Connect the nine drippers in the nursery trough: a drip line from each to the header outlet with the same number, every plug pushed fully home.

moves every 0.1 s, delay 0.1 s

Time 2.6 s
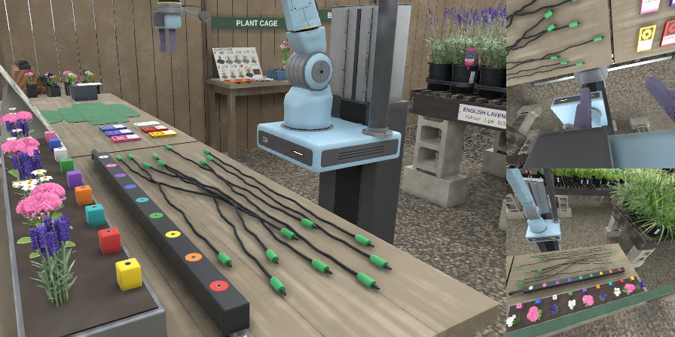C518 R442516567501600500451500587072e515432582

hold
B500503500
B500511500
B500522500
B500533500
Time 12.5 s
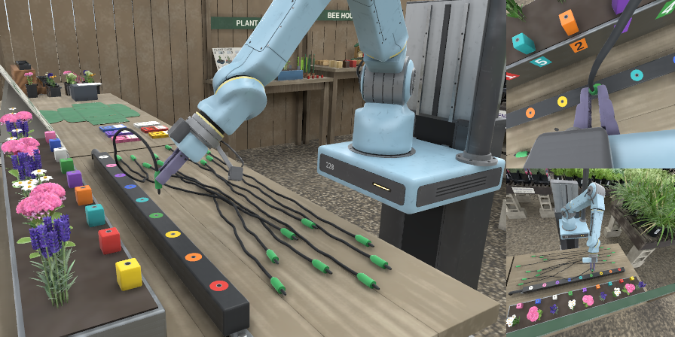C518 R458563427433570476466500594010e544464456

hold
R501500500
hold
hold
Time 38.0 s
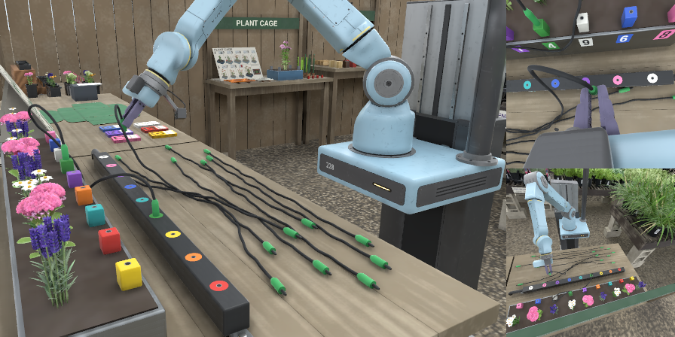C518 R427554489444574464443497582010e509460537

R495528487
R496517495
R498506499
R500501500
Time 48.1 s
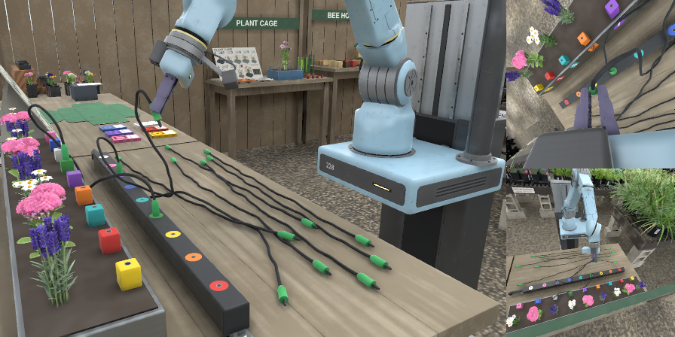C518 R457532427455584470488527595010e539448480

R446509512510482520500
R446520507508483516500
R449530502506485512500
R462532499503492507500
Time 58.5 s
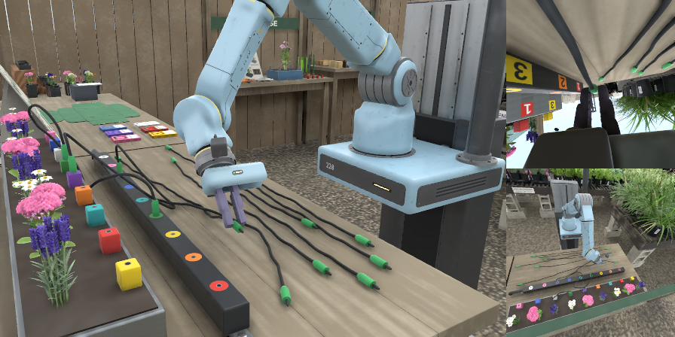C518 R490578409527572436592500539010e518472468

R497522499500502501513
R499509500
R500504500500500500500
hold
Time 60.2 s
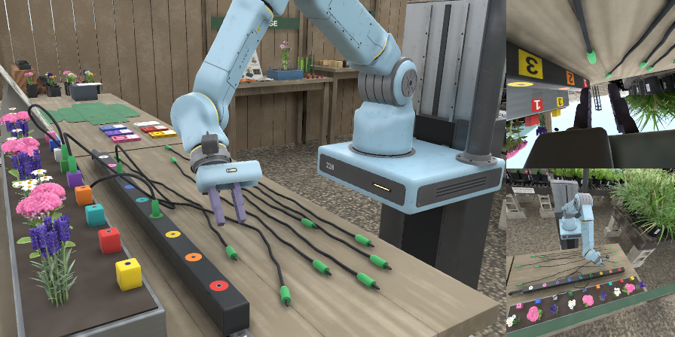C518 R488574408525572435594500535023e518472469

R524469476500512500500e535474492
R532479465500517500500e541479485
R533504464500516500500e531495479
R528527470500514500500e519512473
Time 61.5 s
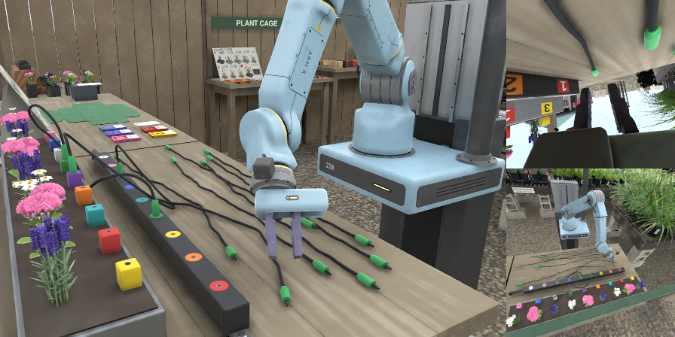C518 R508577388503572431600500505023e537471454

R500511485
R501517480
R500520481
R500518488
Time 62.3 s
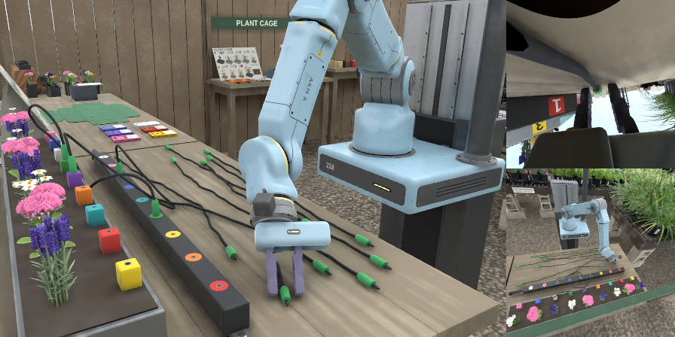C518 R508586379504572430600500505024e536481447

hold
hold
hold
hold
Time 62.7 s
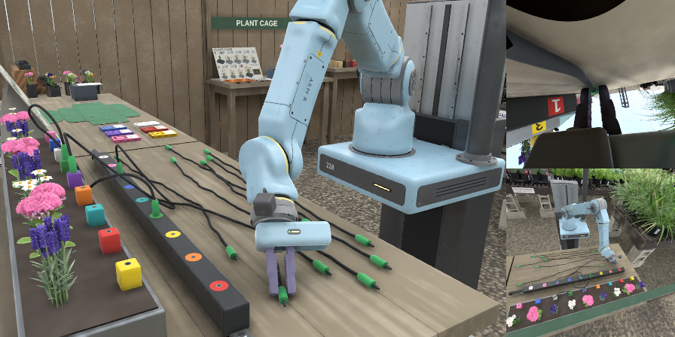C518 R508586379504572430600500506011e536481447

hold
hold
hold
R500496499
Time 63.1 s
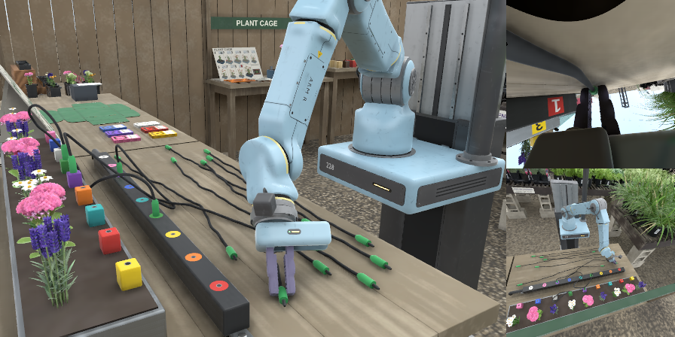C518 R508586379504572430600500506010e536481447

R502489498501500500500
R511474496501500499500
R519464494501500497500
R525460492502500496500
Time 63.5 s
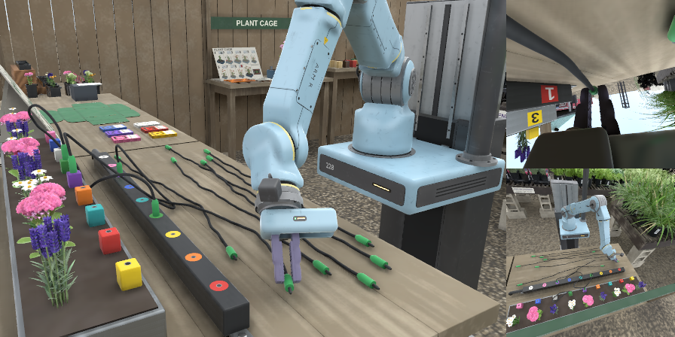C518 R511579378504572431600499505010e538476449

R527462491503500495500
R530464490504500494500
R531466491504500494500
R534467493503500494500
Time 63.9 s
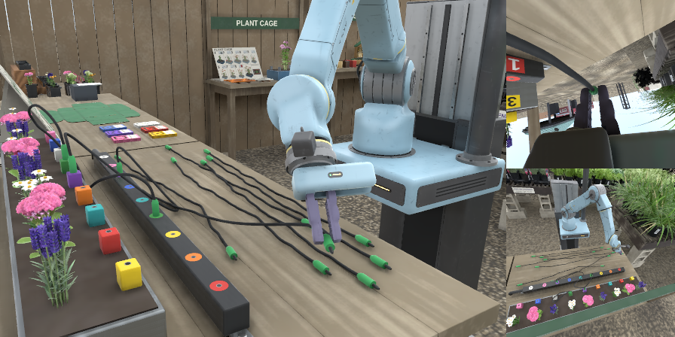C518 R523563374510575435599491505010e546465454

R536469496503500495500
R537471498502500496500
R538473500502500497500
R539475502
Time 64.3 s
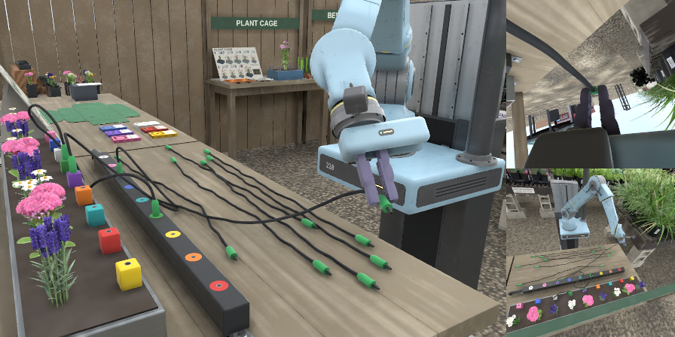C518 R539549372515576437599484505010e558456458

R541476503
R541477504
R541477504499500502500
R542478505498500503500
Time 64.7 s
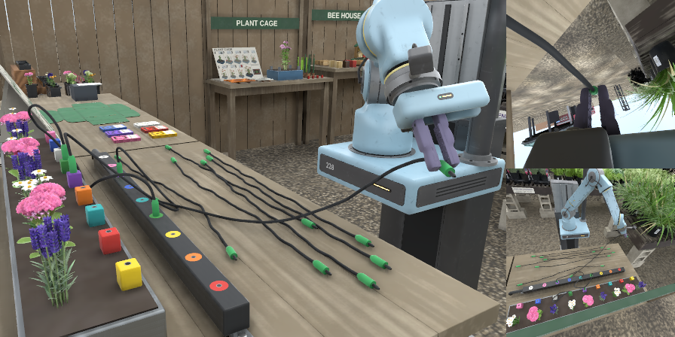C518 R557538374516577438599484505010e569448464

R540478505497500504500
R539478504497500505500
R540478504497500505500
R541477504497500506500
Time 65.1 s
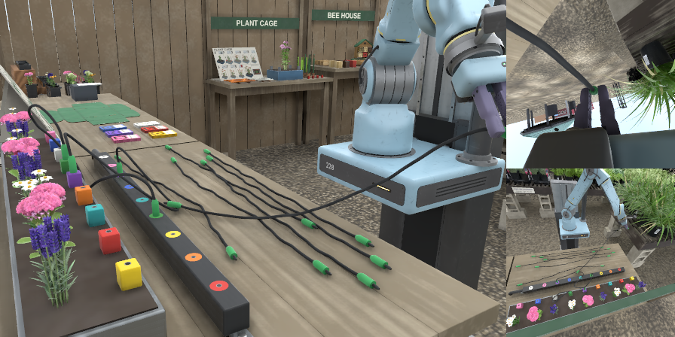C518 R575528376510575434599491505010e580442473

R540478504497500506500
R535481504498500504500e527494516
R530483503498500503500e525496514
R527485503e526498512
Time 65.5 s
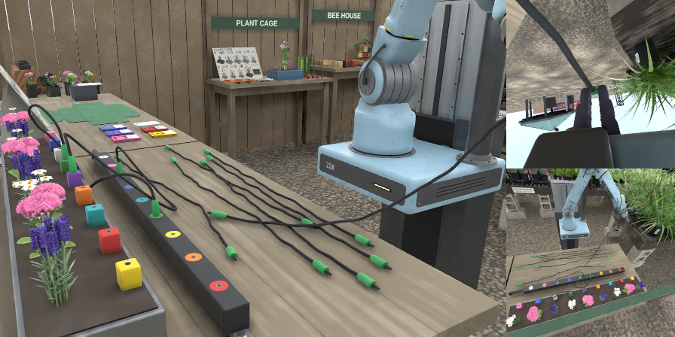C518 R591519378505573431600498506010e593438481

R525487503499500501500e524500511
R518491502e517500508
R508496501e508501503
R502499500e503500501
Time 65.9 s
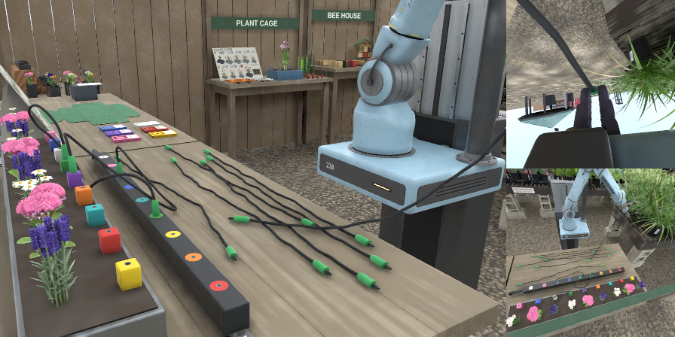C518 R600514379504572430600500506010e602438486

Re500500499
hold
hold
hold
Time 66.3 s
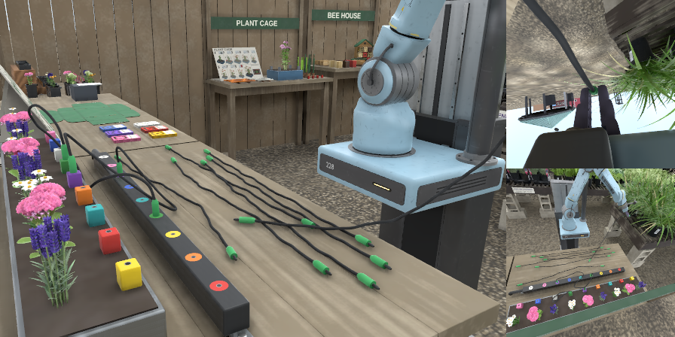C518 R600514379504572430600500506010e603437486

R488501491
R475502482
R461503472
R453502467500500500500
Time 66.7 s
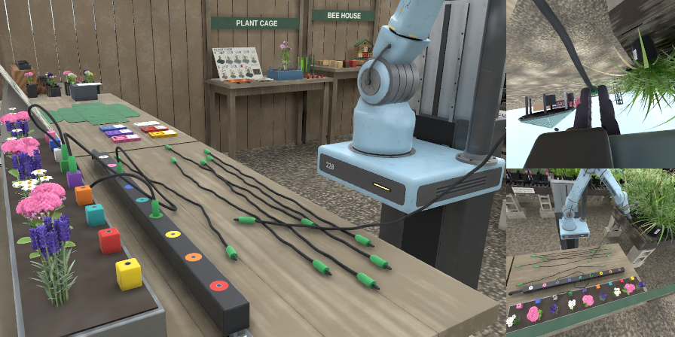C518 R593515373504572430600500506010e600439482

R448503463
R450504464501498501500
R455504470505490503500
R458505474509482505500
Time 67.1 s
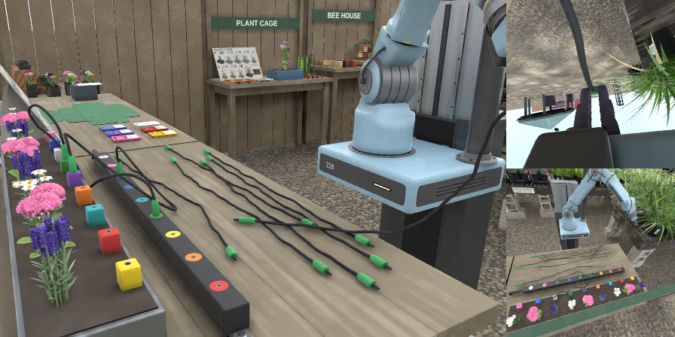C518 R572516358505573432600501509010e591445467

R460508481511478507500
R462510488512478509500
R463511495513479511500
R464513499513480513500
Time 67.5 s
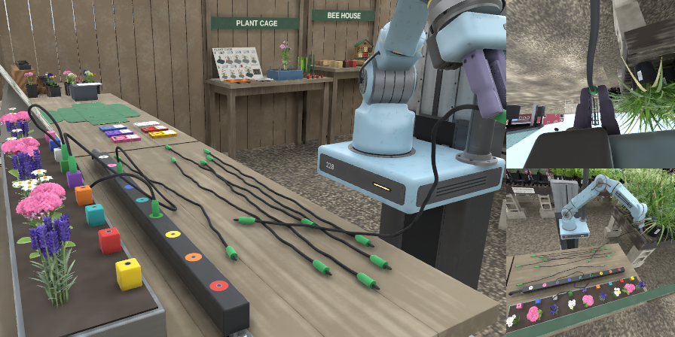C518 R554520351515585450591508541010e578457452

R466514503512481514500
R466515507512481516500
R467516511513480518500
R469516513512481518500
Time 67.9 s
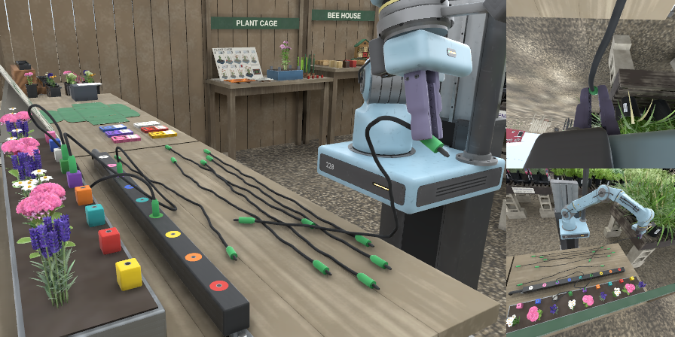C518 R539526353506595470571517568010e569468443

R470516514512482519500
R470516515512482521500
R470516515511482521500
R470515515511481521500
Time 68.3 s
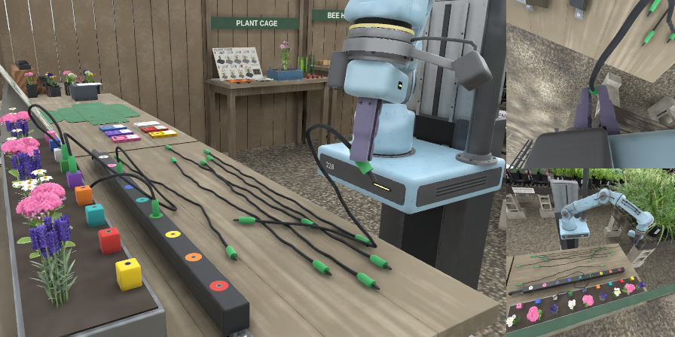C518 R525533359483598487543519588010e568474440

R469515515510481521500
R469516514509481521500
R468516514508481521500
R468519513507480521500
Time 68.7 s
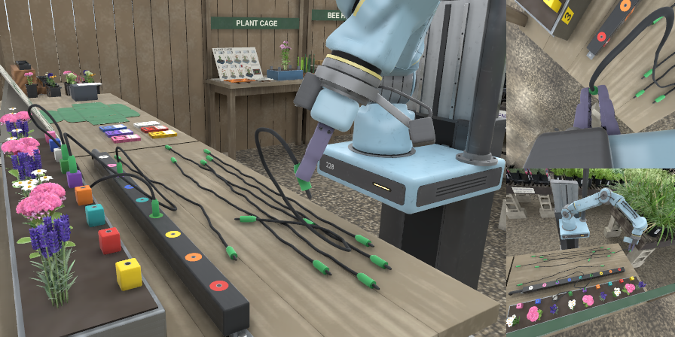C518 R511540365457590492510514599010e571474439

R468523512506479520500
R469527510505480519500
R469535508503482516500
R473542505501485512500
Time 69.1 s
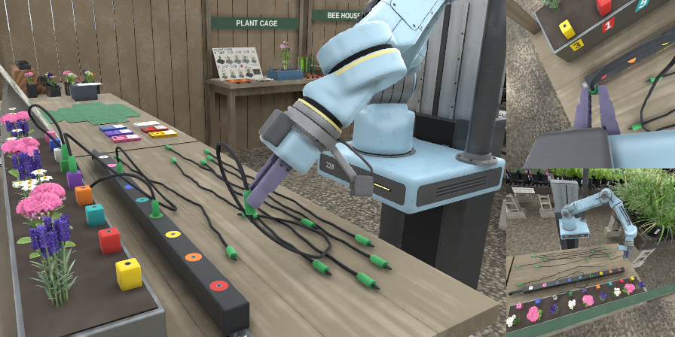C518 R496551370436575483477502597010e574475438

R480538502500491506500
R489529500499497502500
R495516500
hold
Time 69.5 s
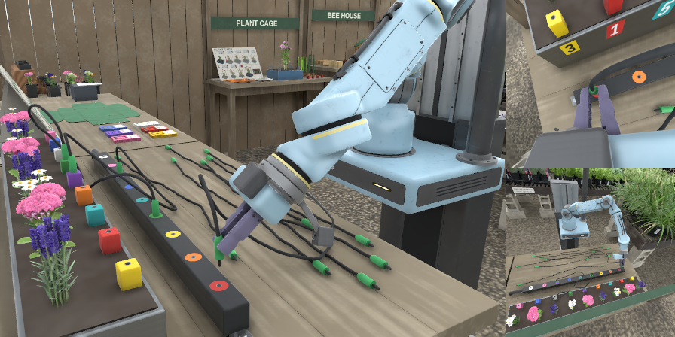C518 R489566371433570476466500594010e572485433

hold
hold
hold
R500505500
R499510499
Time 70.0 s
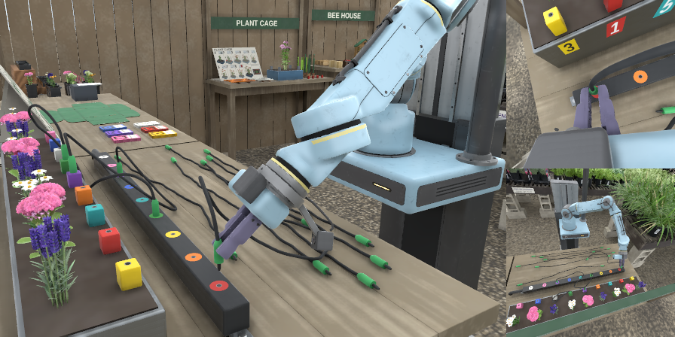C518 R489566371433570476466500594010e572486432

R499511499499500501500
R500509500
R501510500500500500500
R500511500
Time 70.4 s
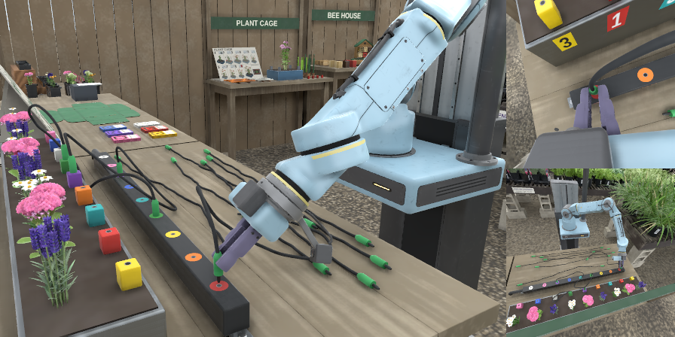C518 R489571371432569475466501594010e573490430

R500512500
R501514500501500499500
R501517500501500497500
R501520500501500496500
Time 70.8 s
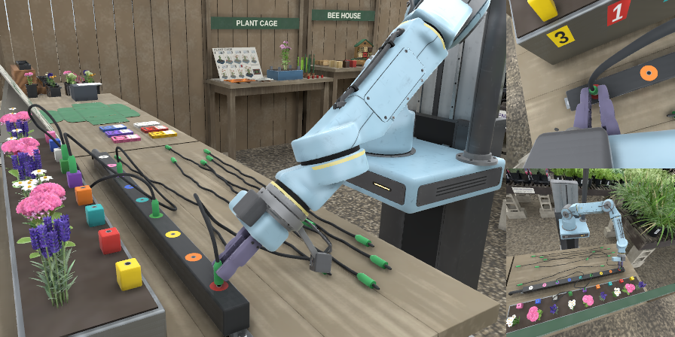C518 R489573371432569475466500594010e573492429

R501519500501500496500
R502519500
R502519500502500496500
hold
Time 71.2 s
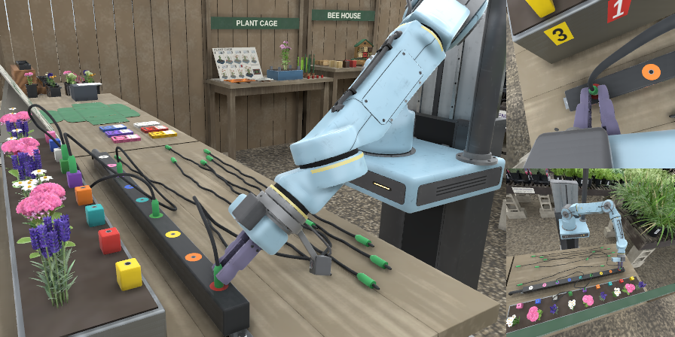C518 R489575371433570475466501594010e573493429

R501513500501500497500
R500508500500500499500
R500502500500500500500
R500498500
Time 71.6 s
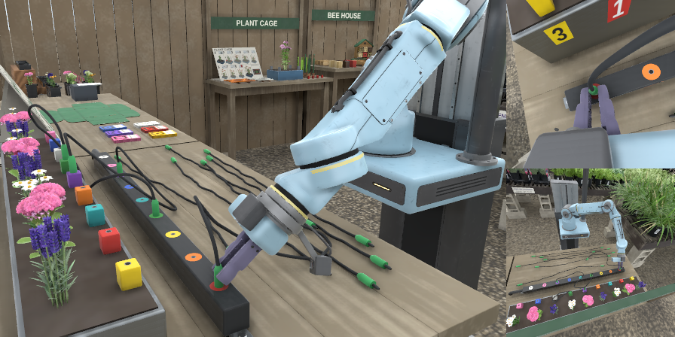C518 R489575371433570475466500594010e573493429

R500497500500500500500
hold
hold
R500498500499500501514
hold
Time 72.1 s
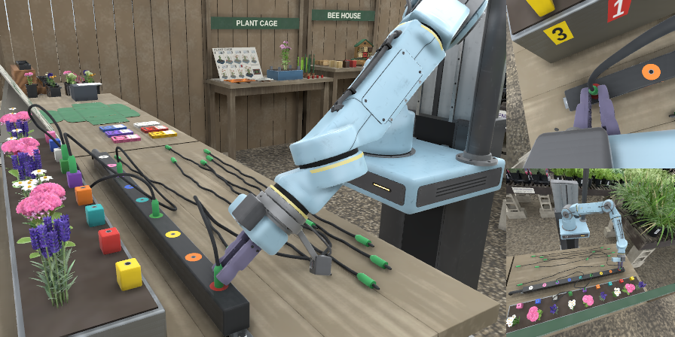C518 R489575371433570475466500594010e573492429

R501500499
R503499499
R512490502
R520479507500499500500
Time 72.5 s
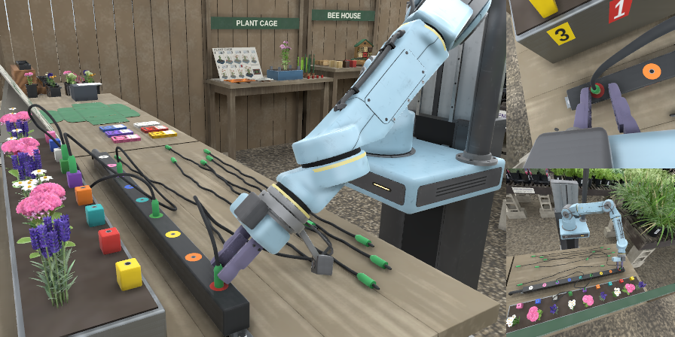C518 R490573370432569475466501594024e574492429

R525470508501493499500
R526465507501485498500
R522465506503479498500
R516469505505476499500
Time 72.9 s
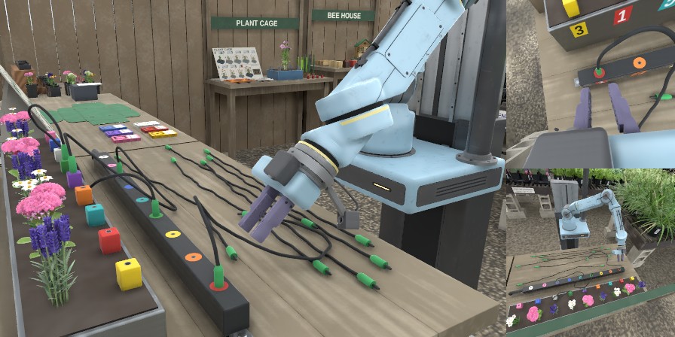C518 R500560374438571466452500588024e580478436

R511474510507475500500
R510480517510475501500
R508486522513475502500
R505492526515476503500
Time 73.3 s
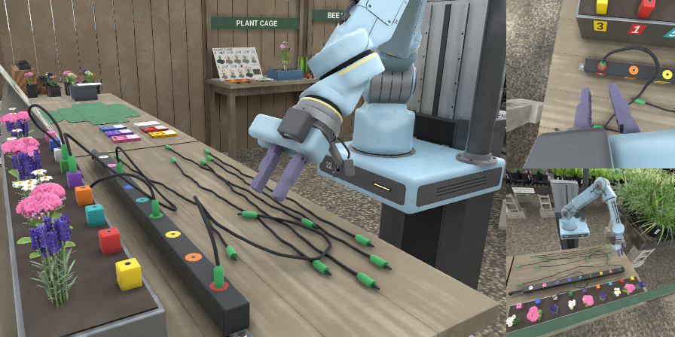C518 R506550379453576455423490563024e569460451

R503497529517477503500
R502500529519479504500
R501502529521480504500
R502503528522480504500
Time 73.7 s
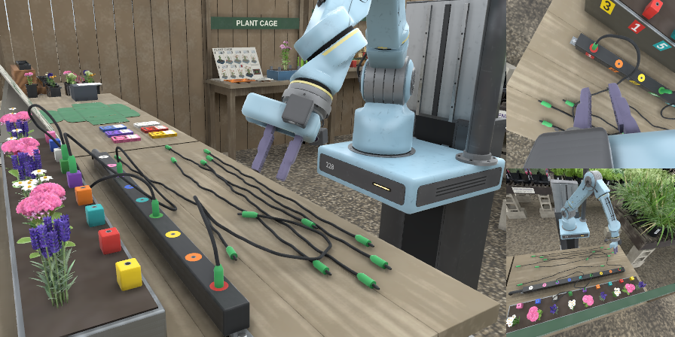C518 R507548392463585463408473529024e555451465

R500503529523481505500
R500504529524482505500
R500505528525482505500
R499505529526482505500
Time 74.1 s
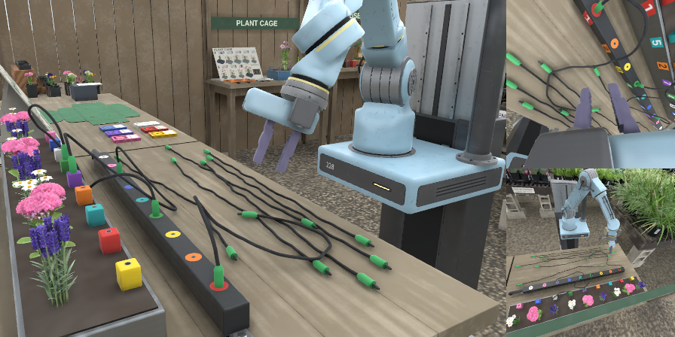C518 R507550404464592484408463491024e548449471

R500506529526482506500
R499507529526481506500
R498509528525481506500
R499511527524481505500
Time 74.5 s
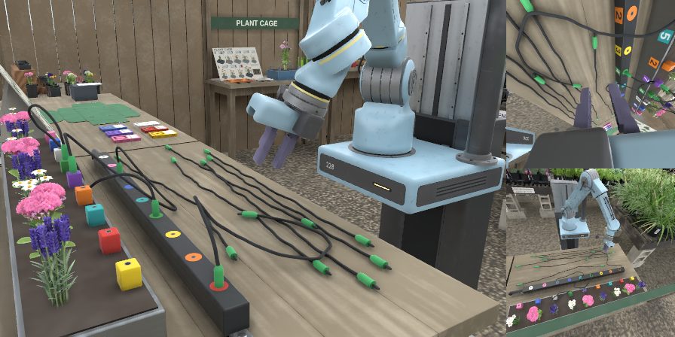C518 R507552417457590509419467451024e549450469

R499514527523479505500
R498516526522478505500
R498518524520478505500
R499523523519477505500
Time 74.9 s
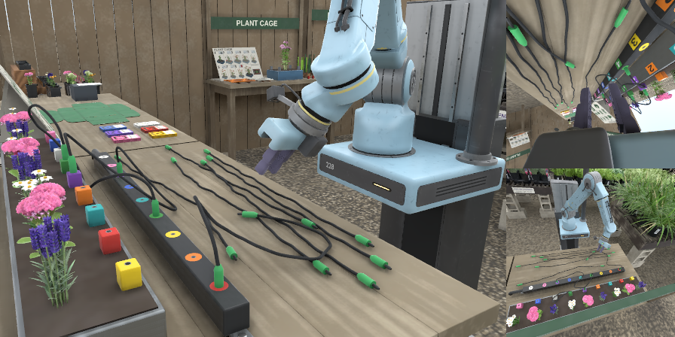C518 R506558429445581523443483420024e552452465

R499529522515477505500
R499533521511479504500e501516482
R500532518507487502500
R500526513
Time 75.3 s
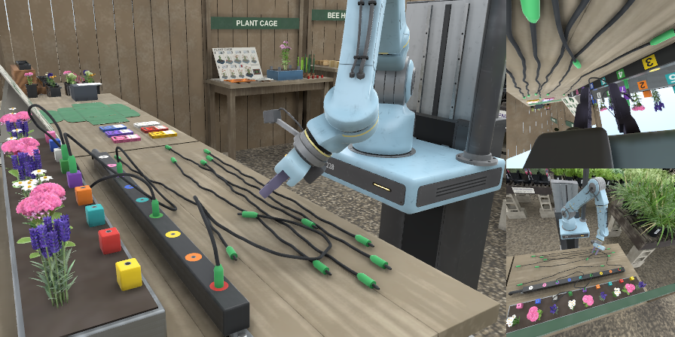C518 R505571438433572519472500404024e554457458

R500515507
hold
hold
hold
hold
